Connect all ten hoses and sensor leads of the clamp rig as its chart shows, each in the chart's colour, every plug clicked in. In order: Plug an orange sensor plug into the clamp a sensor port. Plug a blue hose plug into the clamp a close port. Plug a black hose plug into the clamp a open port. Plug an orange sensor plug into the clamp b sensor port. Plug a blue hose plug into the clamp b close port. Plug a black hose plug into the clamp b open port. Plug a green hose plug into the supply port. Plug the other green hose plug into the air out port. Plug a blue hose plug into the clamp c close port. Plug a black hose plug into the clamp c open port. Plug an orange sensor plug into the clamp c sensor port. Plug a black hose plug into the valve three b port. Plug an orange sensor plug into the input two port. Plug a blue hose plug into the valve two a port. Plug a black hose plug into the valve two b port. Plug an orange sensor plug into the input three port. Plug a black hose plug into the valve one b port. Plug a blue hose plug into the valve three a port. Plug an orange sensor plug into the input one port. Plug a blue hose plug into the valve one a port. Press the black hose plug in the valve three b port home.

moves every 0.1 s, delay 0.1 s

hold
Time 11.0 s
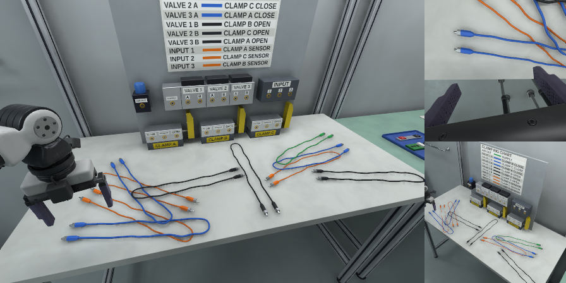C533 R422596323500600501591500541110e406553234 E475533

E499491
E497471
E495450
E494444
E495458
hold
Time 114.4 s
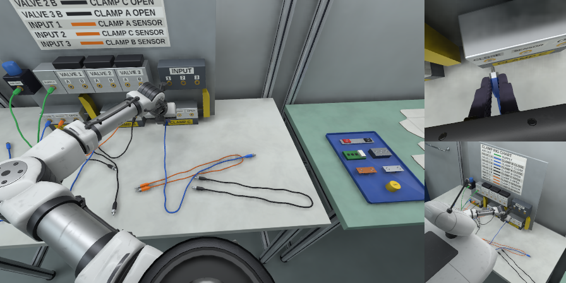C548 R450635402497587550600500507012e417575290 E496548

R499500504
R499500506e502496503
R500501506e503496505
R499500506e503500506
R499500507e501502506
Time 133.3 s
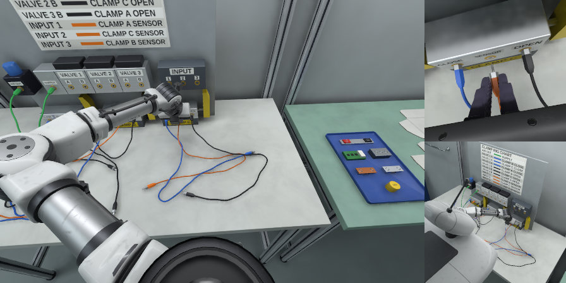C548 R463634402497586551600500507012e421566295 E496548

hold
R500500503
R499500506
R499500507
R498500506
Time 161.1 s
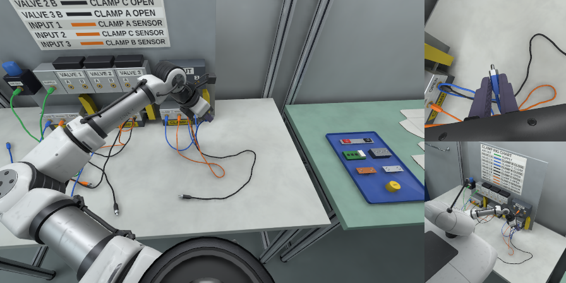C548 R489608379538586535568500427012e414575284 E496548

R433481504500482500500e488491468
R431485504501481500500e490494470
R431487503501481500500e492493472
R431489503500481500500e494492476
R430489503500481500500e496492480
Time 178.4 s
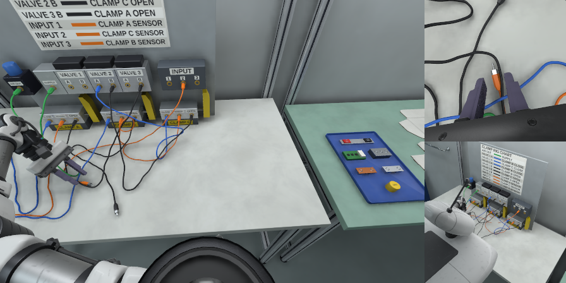C548 R387641336548587486471500404028e409585269 E496548

R506501501500499500493
R513503503500498500500
R520505505500497500500
R523507506500496500500
R524511505
R522513502500497500500
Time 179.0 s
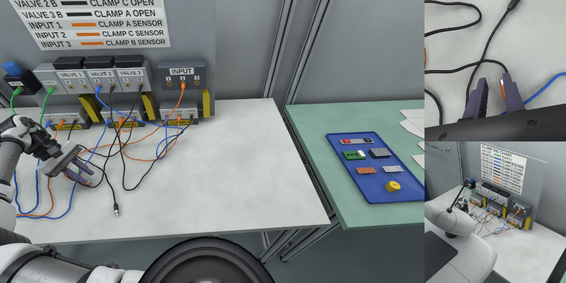C548 R394642337548587487474500403021e409587265 E496548

R515513501e500506491
R509512498e499504495
R502507493
R500503488
R497500488
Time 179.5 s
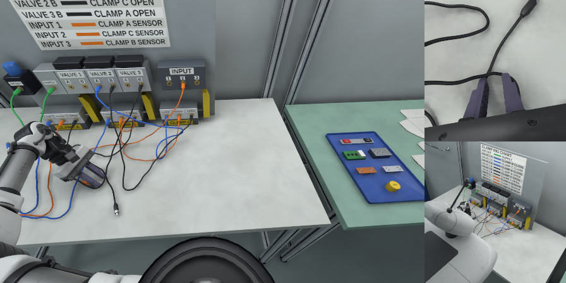C548 R401648337548587488477500403021e408591261 E496548

R496500490
R491500495
R486500499
R481501503
R480501505
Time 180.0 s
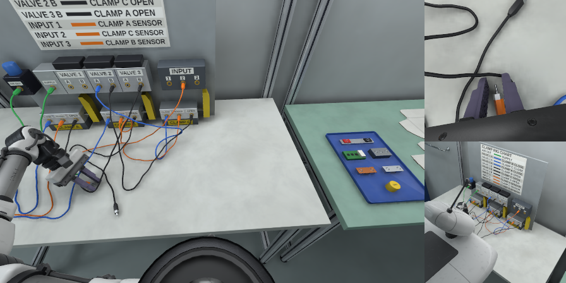C548 R397648333549587489477500403021e408591258 E496548

R481501505
R484501503
R490501501
Re500497503
hold
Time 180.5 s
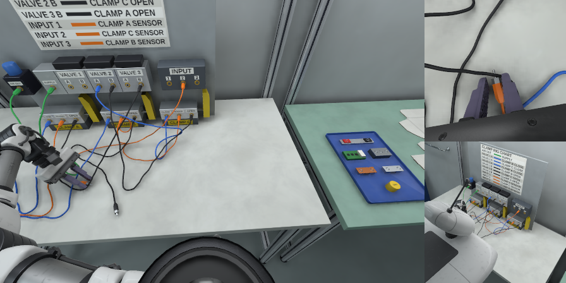C548 R389648335549586489477500403021e409590266 E496548

hold
hold
R495501500500497500500
R491501501500495500479
hold
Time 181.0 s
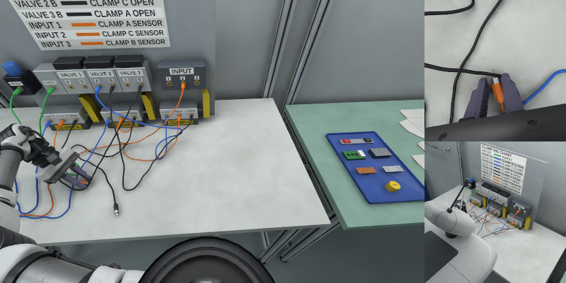C548 R389648335549587489478500402021e409590266 E496548

hold
hold
hold
R500500500
hold
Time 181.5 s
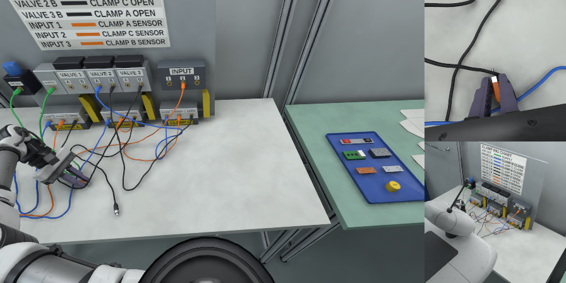C548 R387648336549587491481500402012e409590267 E496548

hold
R500499502
R500497505
R501499507
R501501507500500500510
R501503504500500500508
hold
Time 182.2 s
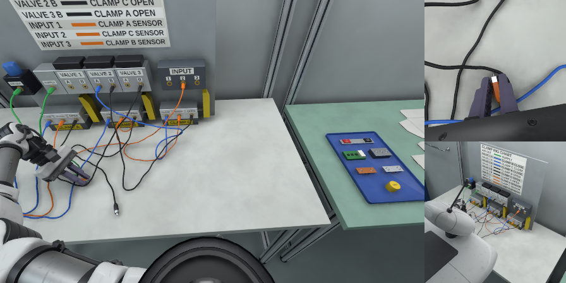C548 R387648338549587491481500402012e410590269 E496548

hold
R499500500
R496500501
R492500502
hold
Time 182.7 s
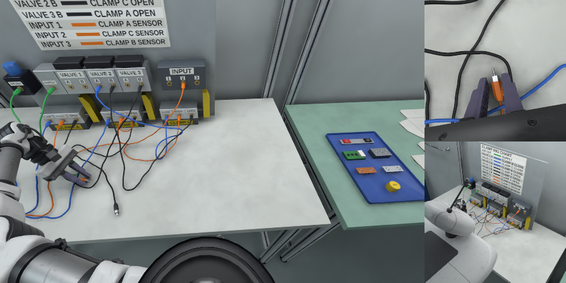C548 R387648338549587491481500402020e410590270 E496548

R497500500
hold
hold
hold
R500500500500499500500
R501501499500499500479
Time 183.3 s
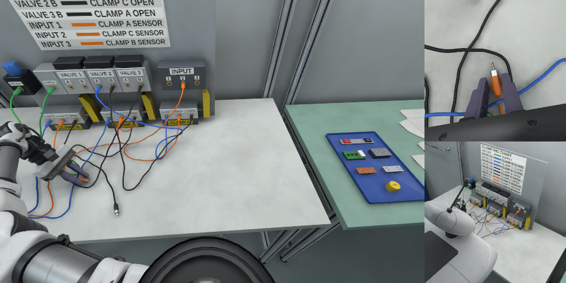C548 R385648339549587491481500402020e411590272 E496548

hold
hold
hold
hold
hold
R500490501
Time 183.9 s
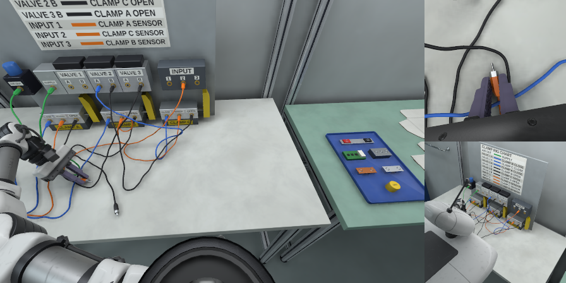C548 R385648338549587491482500402012e410590271 E496548

R502479502e498487498
R508465504500496500500e495481492
R516457507500492500500e494480486
R529455515500484500500e494485478
R541458522500477499500e495488473
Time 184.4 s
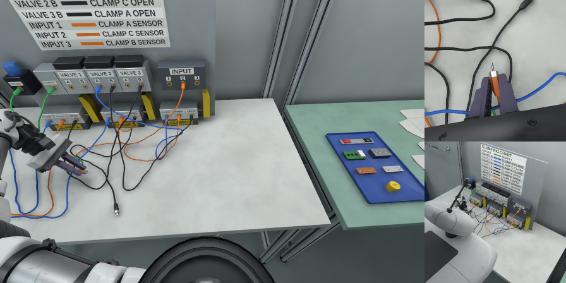C548 R390634341549587495489500401012e409584268 E496548

R549466526500473499500e496492472
R552470527500473499500e497493478
R555475528501473499500e497491482
R556477529501472499500e498490486
R556479528501472499500e500487491
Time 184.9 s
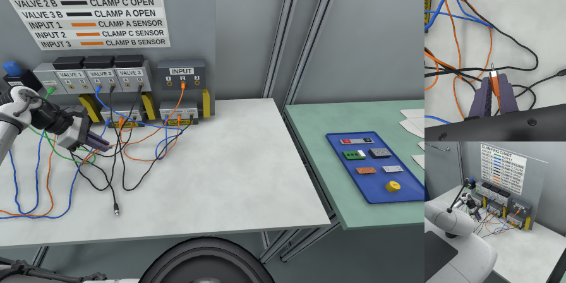C548 R418618355546587519539500408012e407577255 E496548

R555478528500472499500e500482498
R554480528500473499500e502476505
R554477529501473500500
R554481527500473500500
R554478527501473499500e509460521
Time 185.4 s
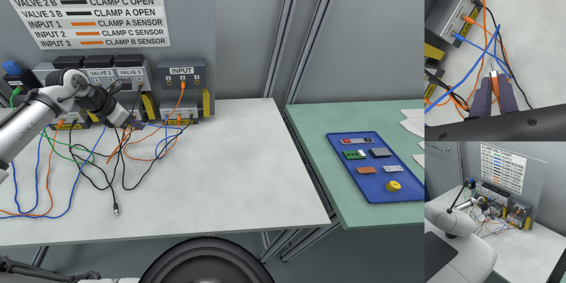C548 R442607367534587536573500432012e407567256 E496548

R554479527500473499500e514453527
R553479526500473500500e517459535
R553480528500472500500e519475545
R551482530500472500500e520487552
R548485534500473499500e525495559
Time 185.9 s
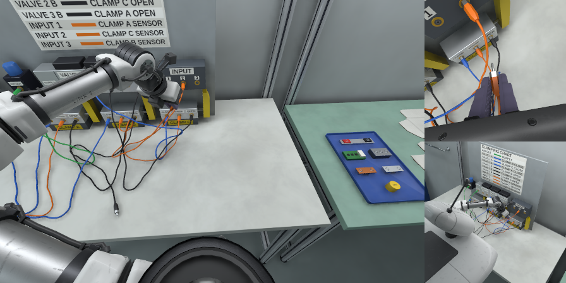C548 R469598381513587548596500473012e414549272 E496548

R542488538500475500500e529501562
R530496539501481500500e527511555
R518502538501487500500e524509543
R506507530500493500500
R501507522
